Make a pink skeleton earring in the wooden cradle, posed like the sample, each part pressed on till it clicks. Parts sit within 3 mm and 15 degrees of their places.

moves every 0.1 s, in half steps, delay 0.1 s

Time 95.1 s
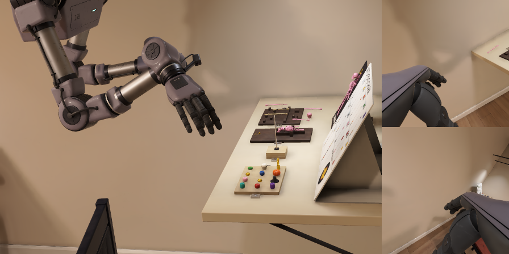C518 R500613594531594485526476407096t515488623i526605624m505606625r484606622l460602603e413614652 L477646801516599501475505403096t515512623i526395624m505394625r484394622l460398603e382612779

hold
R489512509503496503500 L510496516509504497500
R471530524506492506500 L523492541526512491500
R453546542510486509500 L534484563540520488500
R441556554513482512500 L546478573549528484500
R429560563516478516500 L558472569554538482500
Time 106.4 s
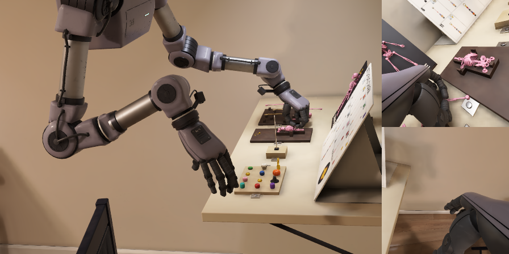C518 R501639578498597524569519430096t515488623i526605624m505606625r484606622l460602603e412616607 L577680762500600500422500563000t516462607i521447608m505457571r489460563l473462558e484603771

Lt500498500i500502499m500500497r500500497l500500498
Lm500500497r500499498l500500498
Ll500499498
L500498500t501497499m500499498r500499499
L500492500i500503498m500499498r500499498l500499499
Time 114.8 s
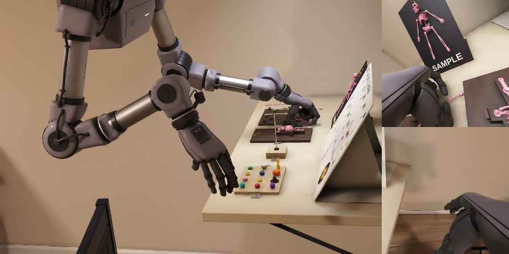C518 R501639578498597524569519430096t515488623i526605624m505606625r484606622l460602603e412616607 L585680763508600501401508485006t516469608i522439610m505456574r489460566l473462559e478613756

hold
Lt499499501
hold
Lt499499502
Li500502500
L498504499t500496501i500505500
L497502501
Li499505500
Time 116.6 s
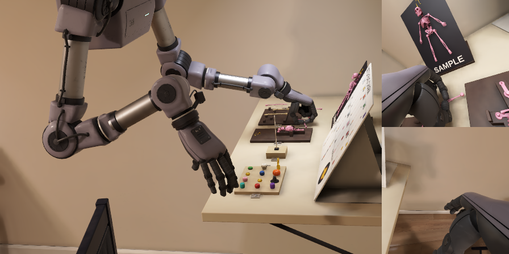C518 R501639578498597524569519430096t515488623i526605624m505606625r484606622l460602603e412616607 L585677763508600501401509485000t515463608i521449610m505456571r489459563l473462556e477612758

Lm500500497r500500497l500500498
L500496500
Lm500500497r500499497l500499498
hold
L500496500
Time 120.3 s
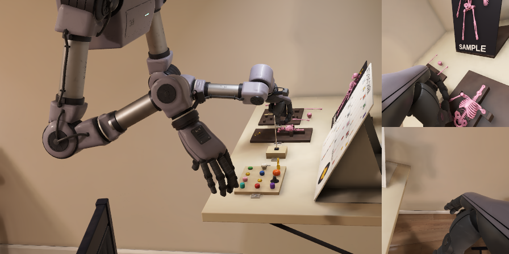C518 R501639578498597524569519430096t515488623i526605624m505606625r484606622l460602603e412616607 L564672752501600500443500418000t515463609i521449610m505455563r488458556l472460551e468619739

hold
L500500500500498500500
L498502499502496501500
hold
hold
L500502500
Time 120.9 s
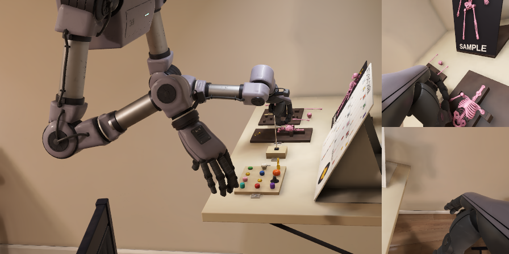C518 R501639578498597524569519430096t515488623i526605624m505606625r484606622l460602603e412616607 L564672752501600501444501417000t515463609i521449610m505455563r488458556l472460551e468619738

L500504500
hold
L500502500
hold
hold
hold
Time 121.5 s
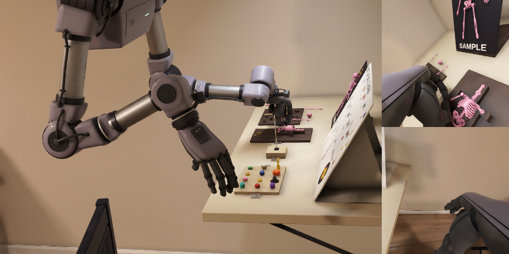C518 R501639578498597524569519430096t515488623i526605624m505606625r484606622l460602603e412616607 L564673752501600501444501417000t515463609i521449610m505455563r488458556l472460551e468619738

Lt501496498i500503498
Lt500501500i500501500
Li500499500
Lt500501500
Lt500502500i500497500m500500501r500500501l500500501
Lt500505500i501492500m500501505r500501505l500501504
Lt500507500i501491500m500502507r500502506l501502505
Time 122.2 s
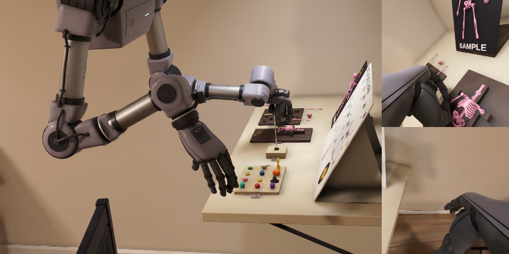C518 R501639578498597524569519430096t515488623i526605624m505606625r484606622l460602603e412616607 L564673752500600501444501417000t515464609i521448610m505455563r488458556l472460551e468619738

Lt501504500m500501507r500502506l500502505
Lt500501500m500500506r500501505l500501504
Lt500498500l500500503
Lr500500502
Lt500499500i500500499m500500501
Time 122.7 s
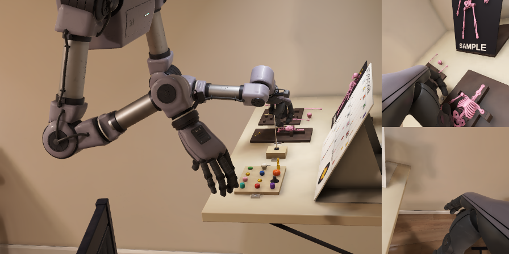C518 R501639578498597524569519430096t515488623i526605624m505606625r484606622l460602603e412616607 L564673752500600501444501417006t515469609i522439610m505457573r489460565l473462559e468619738

Lm500500501
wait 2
L500494500
L500488500
L500482500
L501478504
L510474520500498500500
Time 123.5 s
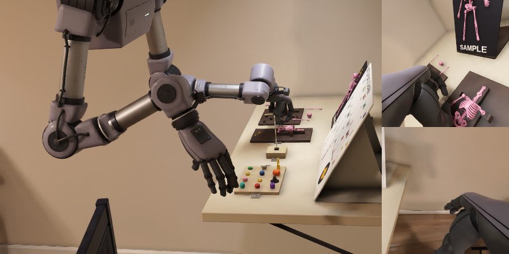C518 R501639578498597524569519430096t515488623i526605624m505606625r484606622l460602603e412616607 L564670752501600501444501417005t515468609i522439609m505457574r489460566l473462559e468619738

L518474540502494501500
L527482558502492501500
L529492564503492499500
L524496554503494499500
L517500537503496499500
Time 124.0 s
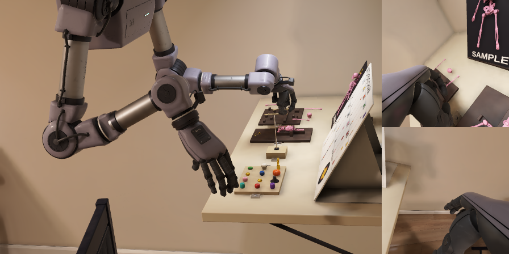C518 R501639578498597524569519430096t515488623i526605624m505606625r484606622l460602603e412616607 L570665763501600502449502414005t515468609i522439609m505457574r489460566l473462559e474616748

L508500520
L504500508500498500500
hold
L501500498
hold
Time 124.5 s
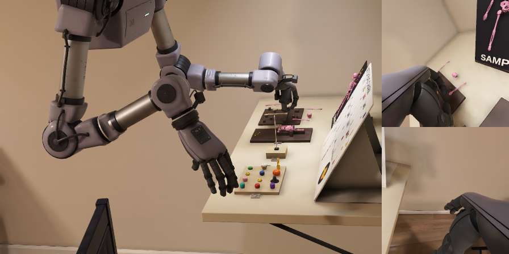C518 R501639578498597524569519430096t515488623i526605624m505606625r484606622l460602603e412616607 L572665769501600503451503413005t515468609i522439609m505457574r489460566l473462559e477615751

hold
hold
L499500497
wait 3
B500499500
B499491500
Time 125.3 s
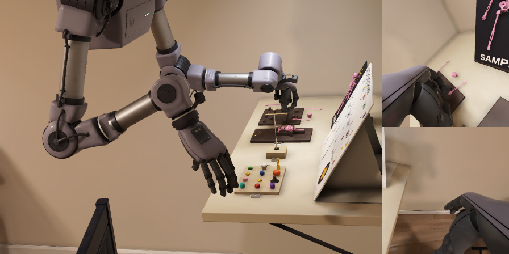C518 R501639578498597524569519430096t515488623i526605624m505606625r484606622l460602603e412616607 L572665768501600503451503413005t515468609i522439609m505457574r489460566l473462559e477615750

B499476499
B500461499
L499504491 B500451499
B500448498
B499452498
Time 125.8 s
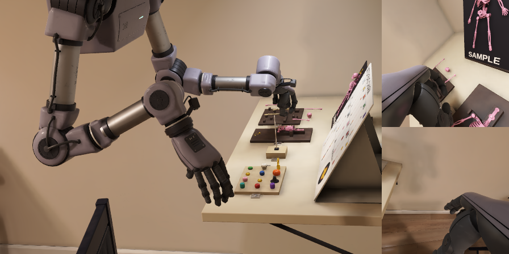C518 R497639563498597524569519430096t515488623i526605624m505606625r484606622l460602603e408616593 L568665754501600502451503413005t515468609i522439609m505457574r489460566l473462559e473615736

B499463499
B500481500
hold
hold
hold
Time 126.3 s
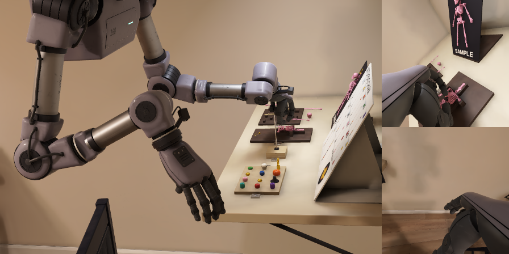C518 R492639547498597524568519430096t515488623i526605624m505606625r484606622l460602603e403616577 L564665737501600503450503413005t515468609i522439609m505457574r489460566l473462559e469615720

hold
hold
hold
L506494519506498487500
L513488538512496475500
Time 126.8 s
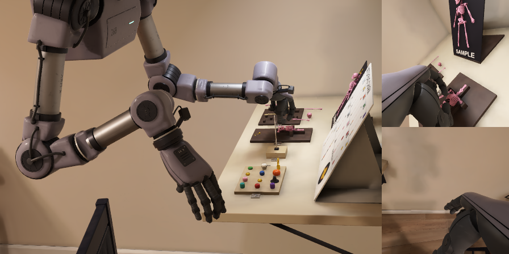C518 R492639548498597524568519429096t515488623i526605624m505606625r484606622l460602603e403616578 L564665738501600503450503413005t515468609i522439609m505457574r489460566l473462559e469615721

L515490557518494464500
L521496572521492456500
L530502583514490469500
L539504595506490487500
L544504596494488513500
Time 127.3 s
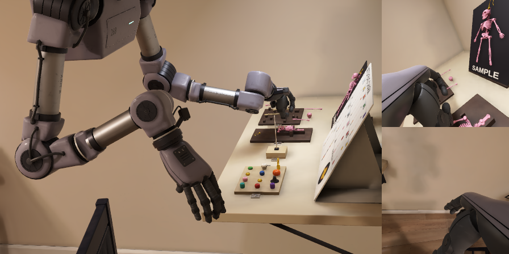C518 R492639548498597524568519429096t515488623i526605624m505606625r484606622l460602603e403616577 L570664755529594518461529413005t515468609i522439609m505457574r489460566l473462559e466613728

L539512586485488533500
L533522566484492535500
L524532548487494527500
L512534529493496516500
L505528512498498508500
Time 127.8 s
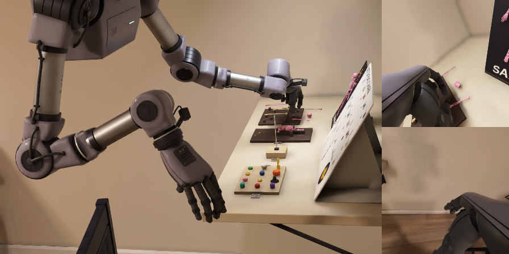C518 R492639548498597524568519429096t515488623i526605624m505606625r484606622l460602603e403616578 L580669776507599510464511407005t515468609i522439609m505457574r489460566l473462559e489605731

L501518503
L500506500499500502500
hold
hold
hold
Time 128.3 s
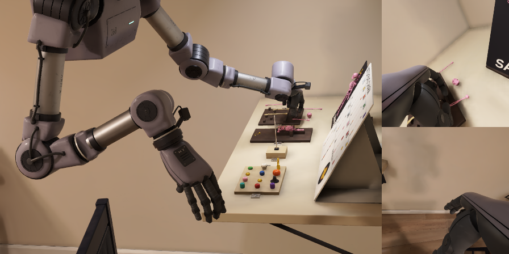C518 R492639548498597524568519429096t515488623i526605624m505606625r484606622l460602603e403616578 L580673778503600508465509407005t515468609i522439609m505457574r489460566l473462559e494604729

hold
L502500501
hold
L502500501
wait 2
L505502497502484501500
L510506495503470499500
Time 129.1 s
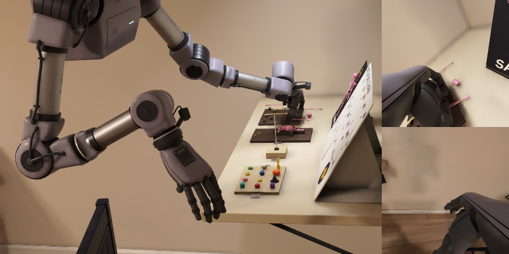C518 R492639548498597524568519429096t515488623i526605624m505606625r484606622l460602603e403616577 L580673778503600508464509407005t515468609i522439609m505457574r489460566l473462559e494604729

L516506490503466499500
L513506494504464501500
L515504494504466501500
L511502493504474499500
L502500492502484501500e571436470
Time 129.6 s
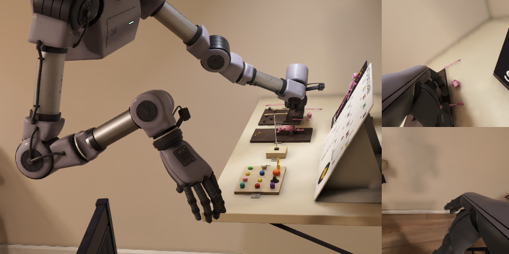C518 R492639548498597524568519429096t515488623i526605624m505606625r484606622l460602603e403616578 L583674777500599511495511401005t515468609i522439609m505457574r489460566l473462559e513595717

Le536464486
hold
hold
hold
L504490508503500499500e478522510
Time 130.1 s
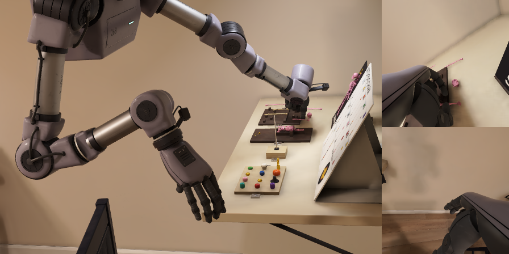C518 R492639548498597524568519429096t515488623i526605624m505606625r484606622l460602603e403616577 L584675776499599512502512401005t515468609i522439609m505457574r489460566l473462559e523586714

L505484510503506499500e451548522
L501486509497524501500
L503492505494542504500
L504496506495558503500
L506498508497568501500
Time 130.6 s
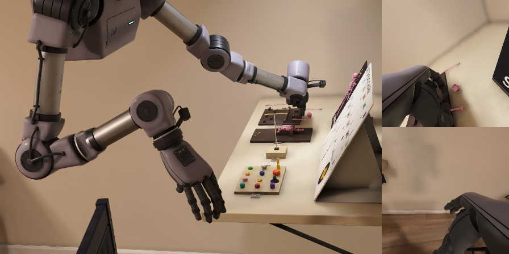C518 R492639548498597524568519430096t515488623i526605624m505606625r484606622l460602603e403616577 L585672777500599511485511402005t515468609i522439609m505457574r489460566l473462559e509598720

L498498508498562499500
L494498504497554497500
L494508500497538497500
L494520498499522497500
L499518497499510497500
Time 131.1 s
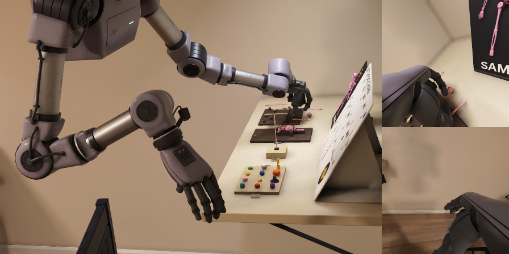C518 R492639548498597524568519430096t515488623i526605624m505606625r484606622l460602603e403616577 L584672778505600508438509422005t515468609i522439609m505457574r489460566l473462559e491603733

hold
hold
hold
L509500492
L518500485500498500500
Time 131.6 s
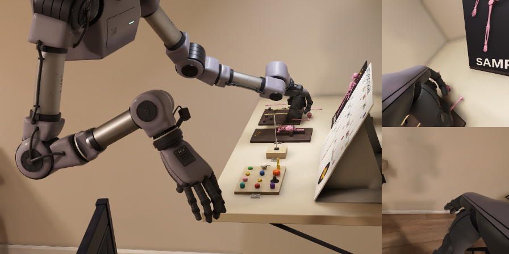C518 R492639548498597524568519429096t515488623i526605624m505606625r484606622l460602603e403616577 L584674778506600507435509425005t515468609i522439609m505457574r489460566l473462559e491603733

L523500482
L521502486499498502500
L513512492
L506522496
L499522497
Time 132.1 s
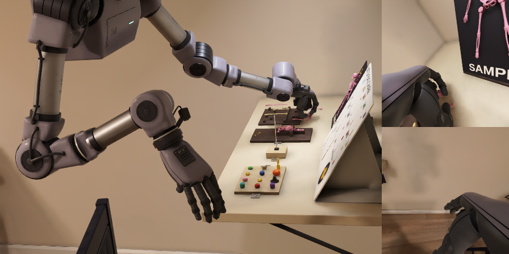C518 R492639548498597524568519429096t515488623i526605624m505606625r484606622l460602603e403616578 L589675774505600507436508424005t515468609i522439609m505457574r489460566l473462559e497602728

L498516499
L500512500
L500508500
L500506500
hold
